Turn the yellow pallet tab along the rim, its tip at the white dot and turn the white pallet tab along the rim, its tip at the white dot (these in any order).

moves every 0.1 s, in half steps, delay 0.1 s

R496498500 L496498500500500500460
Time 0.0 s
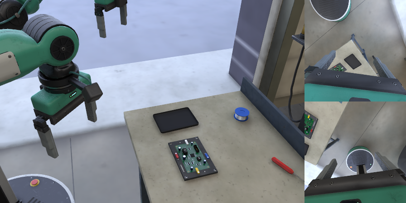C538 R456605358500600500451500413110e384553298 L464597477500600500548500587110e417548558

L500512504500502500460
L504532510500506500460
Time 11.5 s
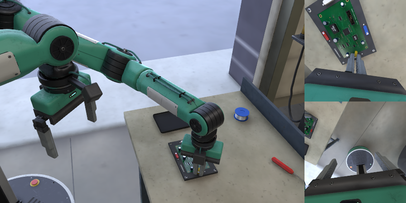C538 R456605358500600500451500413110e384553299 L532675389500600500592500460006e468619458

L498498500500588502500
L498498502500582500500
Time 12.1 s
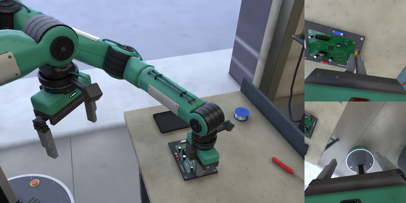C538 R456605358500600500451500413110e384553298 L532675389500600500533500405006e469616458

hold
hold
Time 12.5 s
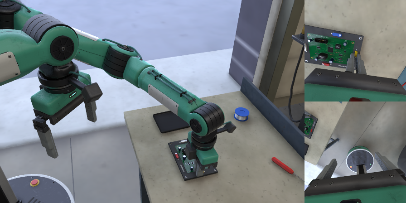C538 R456605358500600500451500413110e384553299 L532675389500600500528500404006e469616458

hold
L496496502
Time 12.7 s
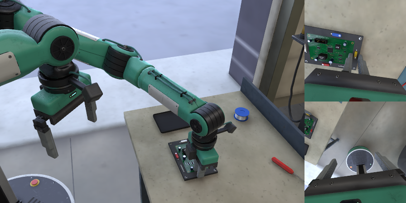C538 R456605358500600500451500413110e384553298 L532675389500600500528500404016e469616458

L496486502
L496472502
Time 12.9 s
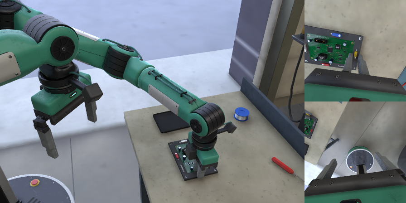C538 R456605358500600500451500413110e384553298 L532675389500600500528500404016e469616458

L498456500
L498450500
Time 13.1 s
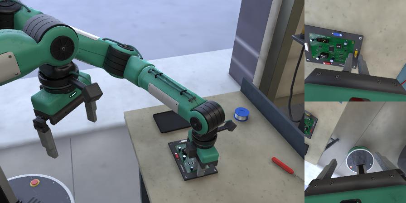C538 R456605358500600500451500413110e384553298 L532672389500600500528500404016e469615459

L496458498
L496478498
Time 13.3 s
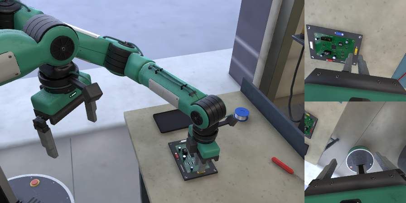C538 R456605358500600500451500413110e384553298 L532667389500600500528500404016e470613460

hold
L498498500
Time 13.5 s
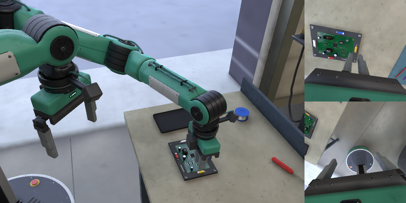C538 R456605358500600500451500413110e384553298 L532665389500600500528500404016e470612460

hold
L496488502500500500540
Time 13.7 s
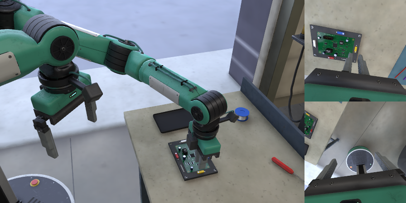C538 R456605358500600500451500413110e384553298 L532665389500600500528500404016e470612460

L494470502500500500540
L486448506500500500540
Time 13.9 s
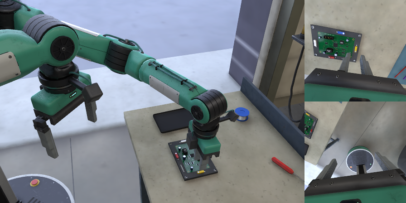C538 R456605358500600500451500413110e384553298 L532663389499600500528500404040e470612460

L474430513500500500540
L462426519500500500540
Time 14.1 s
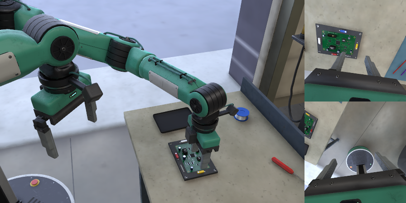C538 R456605358500600500451500413110e384553298 L530657390499600500528500404056e471611462

L453430525500500500540
L445440527500500500540e505490548
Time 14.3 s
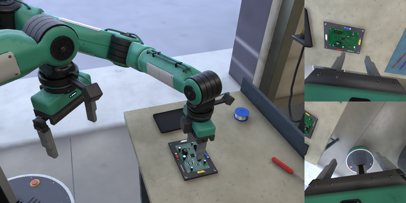C538 R456605358500600500451500413110e384553298 L526650392500600500528500404067e472609466

L443450527500500500533
L451464523
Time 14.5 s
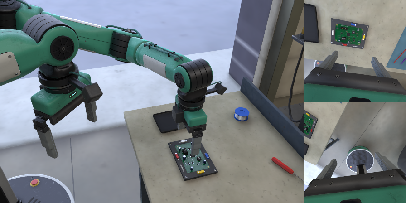C538 R456605358500600500451500413110e384553298 L520644395501600500528500404107e472608472

L464478517e501492524
L478488511e502490512
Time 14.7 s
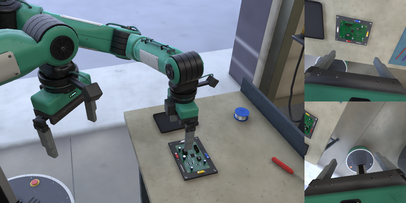C538 R456605358500600500451500413110e384553298 L516641398501600500528500404110e473608477

Le502492502
hold
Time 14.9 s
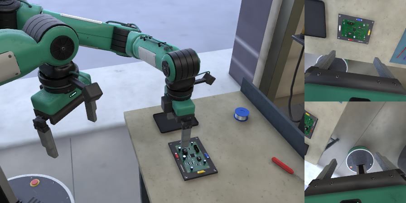C538 R456605358500600500451500413110e384553298 L514640399500600500528500404110e473607479

hold
L496498500
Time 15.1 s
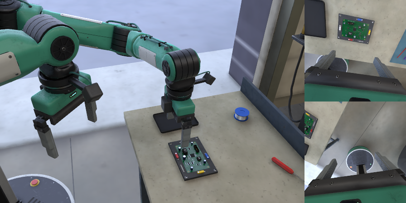C538 R456605358500600500451500413110e384553298 L514640399500600500528500404110e473607480

hold
hold
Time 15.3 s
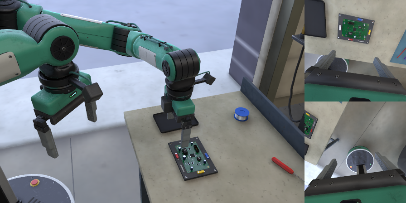C538 R456605358500600500451500413110e384553299 L514640399500600500528500404110e473607480

hold
hold
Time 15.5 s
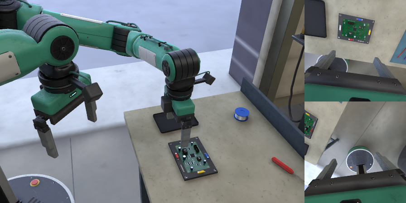C538 R456605358500600500451500413110e384553299 L514640399500600500528500404110e473607480

hold
hold
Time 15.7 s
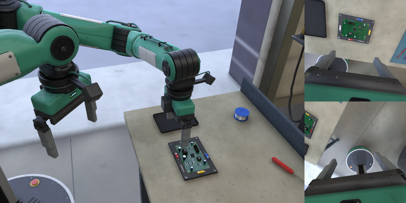C538 R456605358500600500451500413110e384553299 L514640399500600500528500404110e473607480

done
